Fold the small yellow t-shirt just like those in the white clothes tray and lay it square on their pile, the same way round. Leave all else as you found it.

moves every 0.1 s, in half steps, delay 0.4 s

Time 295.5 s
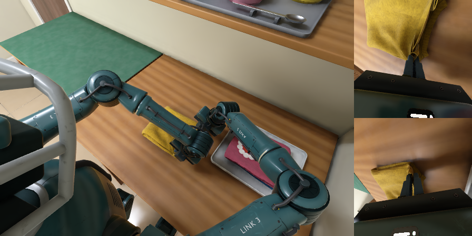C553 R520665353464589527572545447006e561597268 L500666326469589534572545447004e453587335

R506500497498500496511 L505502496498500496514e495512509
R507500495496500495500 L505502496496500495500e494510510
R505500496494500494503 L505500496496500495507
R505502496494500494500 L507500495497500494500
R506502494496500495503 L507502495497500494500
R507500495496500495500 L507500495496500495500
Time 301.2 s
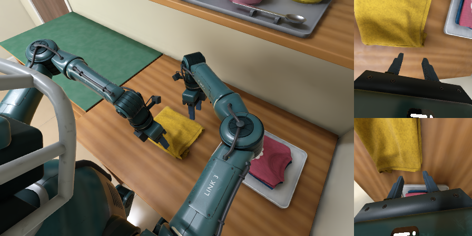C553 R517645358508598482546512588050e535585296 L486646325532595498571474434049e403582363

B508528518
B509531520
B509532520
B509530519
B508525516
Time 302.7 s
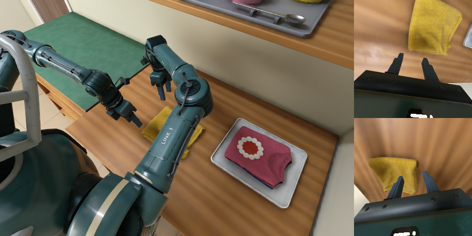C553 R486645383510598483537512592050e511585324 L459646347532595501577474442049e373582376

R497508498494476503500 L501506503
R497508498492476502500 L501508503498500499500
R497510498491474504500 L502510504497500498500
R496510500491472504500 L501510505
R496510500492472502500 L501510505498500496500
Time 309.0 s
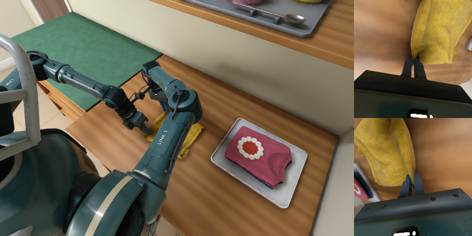C553 R488667375527591468428541556008e506598328 L469668348541590488573459445008e376601378

R508466493507498508500 L508466493507500508500
R508464493508498509500 L509464492507500508500
R511462493507500511500 L512462491506500510500
R511462493506500510500 L511462493506500510500e531462490
R509466492506500510500 L508466493507500508500
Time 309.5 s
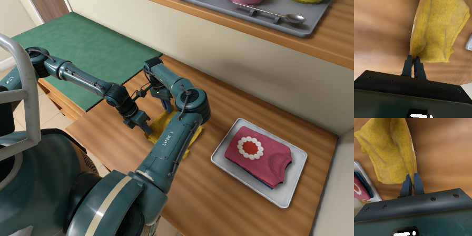C553 R490661374522594473425534557008e513594324 L470662346536593492575466443008e381595377

R508468493505500507500 L508468493507498508500
R506474497503500506500 L507474495505498507500
R505480496504500505500 L505480496504500505500
R504490498 L501490498
hold
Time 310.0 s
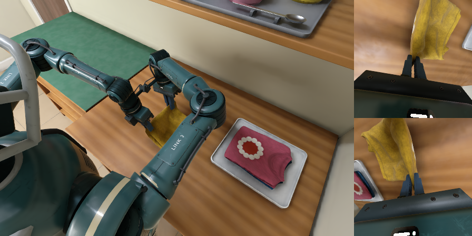C553 R492651372514597479422524559008e521589318 L473652344528596498577476441008e389587375

L500500500
hold
hold
hold
R504492498501500503500 L504492498501500503500
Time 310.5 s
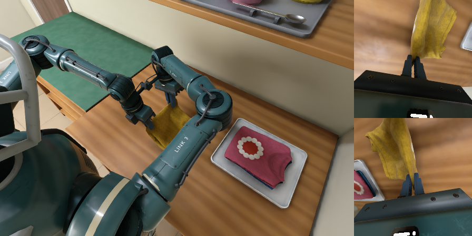C553 R493649371512597481422521559008e523588316 L474650344526596500578479441008e391585374

R507482495 L507482495502500504500
R512472491502500504500e513478485 L512474491502500504500
R513468489501500505500e515476481 L515468490501500505500
R516460488503500506500e519480479 L515462490503500506500
R519456488503500506500e523488476 L517456487505500507500
R519452488502500508500e522484473 L516452488504500509500
R517452487504502509500 L513450489504502509500
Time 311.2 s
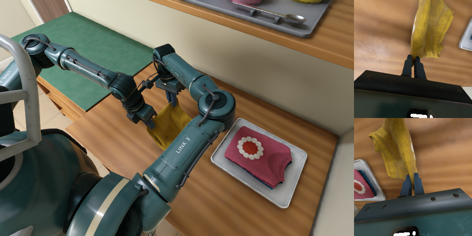C553 R495645370509598482422519559008e526584313 L475646343524597501578481441008e395582372

R514448487504504509500 L508448493505504507500
R511448488503508506500 L503448495505508507500
R507450492503510506500 L498452499503510506500
R503454495505512507500 L495454501503512506500
R500456496505514507500 L491458504505512507500
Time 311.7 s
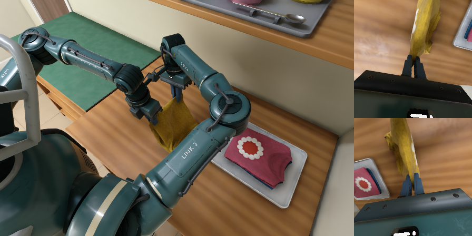C553 R499633367502599485421511560008e531580306 L479633340517598505579489439008e401574367

R499460495503512506500 L489460503505512507500e497476489
R499466497501510505500 L488468505503510506500e496478491
R499470497502510504500 L490472506501508505500
R498476499502508504500 L492476507502508504500
R498484499502506504500 L494482503
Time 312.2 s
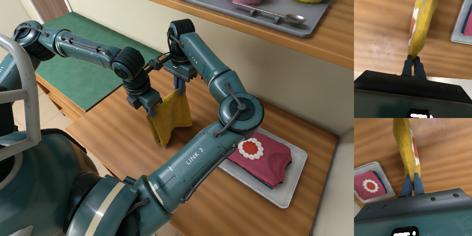C553 R500620365495599489427504568008e534576302 L478621340511599507573497432008e402568364

R500490500 L495490501502502501500
hold
hold
hold
hold
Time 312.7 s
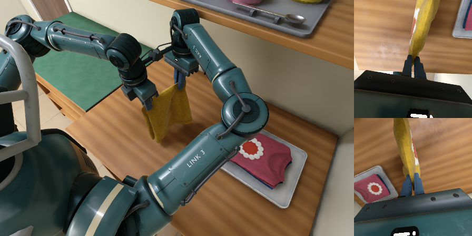C553 R500613364491599492432500573008e534575300 L476614341509599508568500427008e401565363

hold
hold
hold
hold
hold
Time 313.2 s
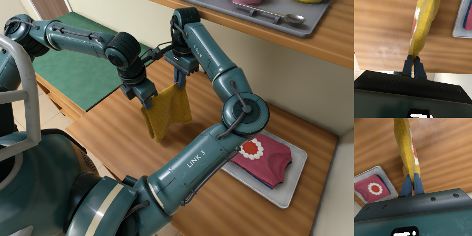C553 R500613364490599491432500573008e534575301 L476614341509599509568501427008e401565363

R498498499500504500500 L495498504499506502500
R498498499502510501500 L491496508499512502500
R497496501502514501500 L486496513501514503500
R497494501502514504500 L486496513502514504500
R496494500502514504500 L485494514502514504500
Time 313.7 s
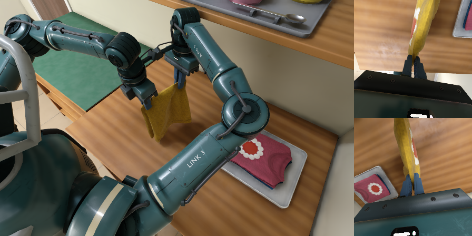C553 R500613364490599491432500573008e534575300 L476614341508599509568501427008e400565363

R497494498502516504500 L485492514502516504500
R496494500502518504500 L484492516502518504500
R495494501502518504500 L483494518502518504500
R493494500503518502500 L483494518502518504500
R492494498505520503500 L482494520502520504500
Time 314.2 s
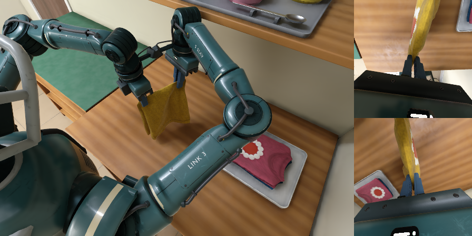C553 R499612364488599494442497581008e535574299 L472613345507599509558503418008e397566365

R492494498504522505500e506492485 L481494521505520503500
R491494499504522505500 L481496521505520503500
R490494501504522505500 L481496521504522505500
R488496500504522505500 L480496523506522506500
R489498499507522504500 L479498525507522504500e478496506
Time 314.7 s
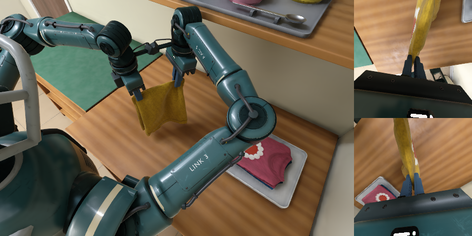C553 R498611364484599500457493590008e536573296 L467611350506599510543506410008e393567367

R487498499507522504500 L478498527507524504500e476496505
R486496501507524504500 L478498527507524504500
R485496503507524504500 L479498529507524504500
R483496502508524502500 L479496529507524504500
R481498501508524502500 L479498529509524505500
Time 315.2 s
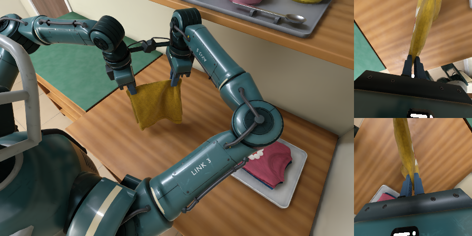C553 R495610364481598508476487596008e538573293 L462610356505599514523512404008e387567369

R481498501510524503500 L479498532510524503500
R480498502510524503500 L479498532510524503500
R477498503510524503500 L479498532510524503500
R477498503510526503500 L480498530510524503500
R478498501511526501500 L482498531509524501500
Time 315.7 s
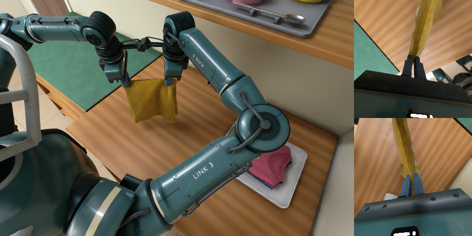C553 R490609364482596519498480598008e539572290 L457610364505598520501520402007e381568371

R480498502509524501500 L485498530509524501500
R477498503509524501500e492480498 L485500530511524501500
R477500503511524501500 L487500531512524500500
R478500501512524500500 L488500530510526499500
R478498501510524499500 L490500529510524499500
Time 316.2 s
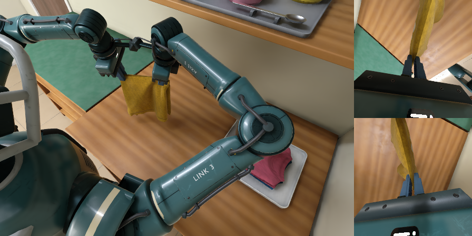C553 R484609365486594532521472594008e539569289 L452609372509596526479528406007e373570373

R480498502508524498500 L492500530510524499500
R481500505510524499500 L493498528510524499500e472504500
R481500505511522497500 L495498529511522497500
R483498506509522496500 L496500530509522496500
R483500506509522496500 L497500529509522496500
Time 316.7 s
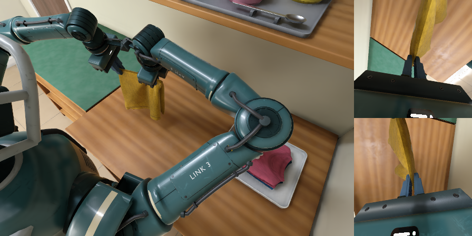C553 R479608366495591542541464584008e535564290 L449610380517593532459536416007e366573374

R483500509508522498500 L499500530509520496500
R486498508508520498500 L500500528509520496500
R486498508507520495500 L501500526507520495500
R486500508507518495500 L501500526507518495500
R485500510507518495500 L504498525507518495500
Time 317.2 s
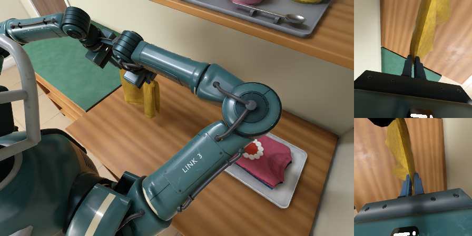C553 R474609367507587550555455570008e530559295 L448609388527590535444544430007e359576374

R488500509507518495500 L505498524506518497500
R490498510507516495500 L503500523506516497500
R490498510506516497500e467482513 L503500523507514495500
R491500508505514496500 L504500521506514494500
R489500507505514496500 L503500518505514496500
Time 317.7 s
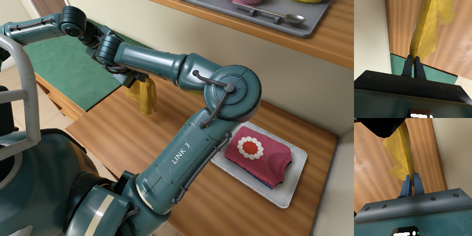C553 R470609370519583553564449557008e522555300 L449609395537586536435551444007e355580375

R491500508505512496500 L504500516505514496500
R493500508505512496500 L504500514505512496500
R494500506505510496500 L504498514505510496500
R495500504501506498500
hold
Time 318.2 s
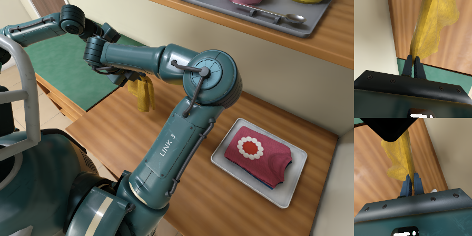C553 R467608372530579554569443545008e514552304 L450610401545583534430556455007e352583375

hold
hold
hold
hold
hold
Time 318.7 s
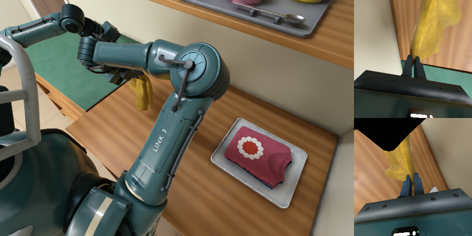C553 R466609373535578553570441540008e511551306 L451609403549581533429559461007e351584375

hold
B500499498
B500496489
B501493477
L503500499 B502489464
B502485452
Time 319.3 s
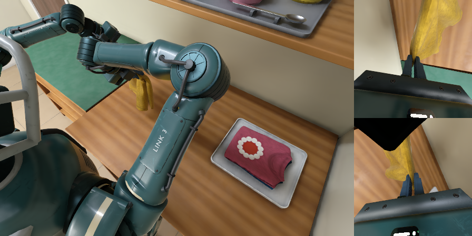C553 R467609373535578553570441540008e511551306 L451609403549581533429559461007e352584375

B502482442
R501498498 B502479434
B502478428
B501476424
B501476422
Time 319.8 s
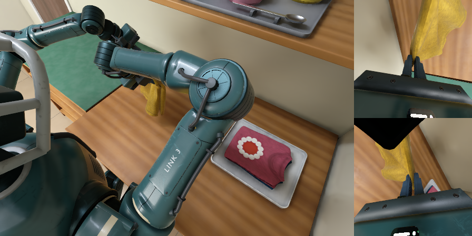C553 R487609363542578547575441530008e522551290 L476609395553581526424559471007e374584381

B502476423
B502477426
B502479431
B502481438
B502484448
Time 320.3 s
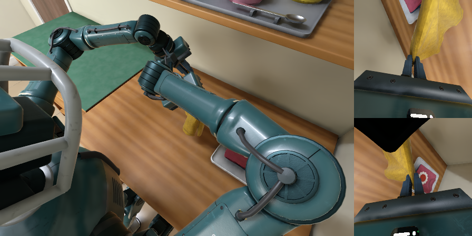C553 R523608335553578534581441507008e536551255 L521609368558581510419559493007e419584384

B501487459
B501491470
B501495483
hold
hold
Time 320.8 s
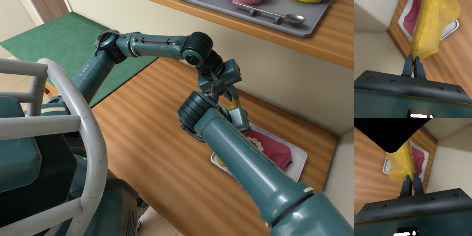C553 R544609308559578522580441490007e539551227 L549609341559581498420559511007e453584377

hold
L500500500500502500500
hold
hold
hold
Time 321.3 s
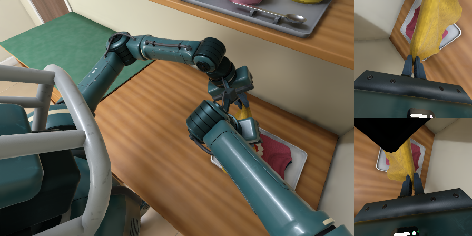C553 R546608304560578520580441488007e539551223 L552609337559581496420559513007e457584376

hold
hold
hold
hold
hold
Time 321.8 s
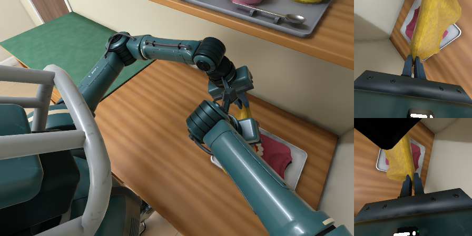C553 R546608304560578520580441488007e539551223 L552609337559581495420559514007e457584376

hold
hold
hold
hold
hold
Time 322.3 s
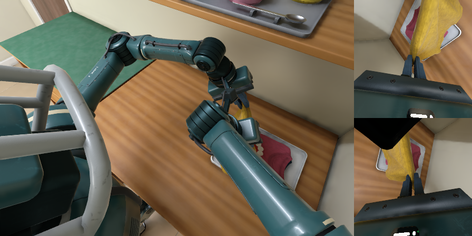C553 R546608304560578520580441488007e539551223 L552609337559581495420559513007e457584376

hold
hold
R501500498501504498500 L503500499501502498500
R503500499500506496500 L505500499500504496500
R504500498501506494500 L508502498501504494500
R505500499502506492500 L511500497501504491500
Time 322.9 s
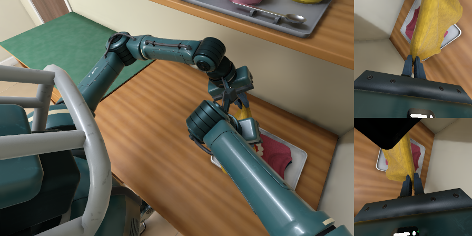C553 R546608304560578520580441488007e539551223 L552609337559581495420559514007e457584376

R508500498501506489500 L515500495501506491500
R509500496500506488500 L517502494500506488500
R510502494499506486500 L522502494501506487500
R512502495499506486500 L522502494499506486500
R515502495499506486500 L526500492500508484500
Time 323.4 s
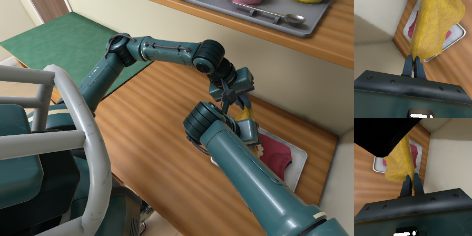C553 R548609303566573517575437483007e538550225 L555609336563577493425563517007e457586377

R517500494500508484500 L528502491500508484500
R520502493500508484500 L533502491498508483500
R522502494499508486500 L535502490497506485500
R525502493498508487500 L537502491498506487500
R526502492498508487500 L539502488500508488500
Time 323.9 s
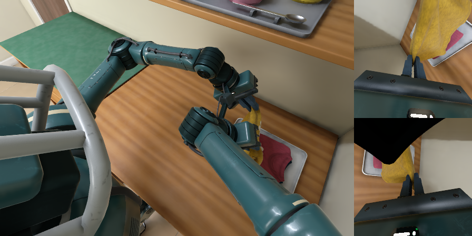C553 R551609302576564513565427480007e536549228 L561610334572568489435573521007e458590377

R530504492497508489500 L542502487500508488500
R533504491499508490500 L544502488499508490500
R534502492499508490500 L546504487498510492500
R537502491498510492500 L549502487498510492500
R539502492498510492500 L551502488498508492500
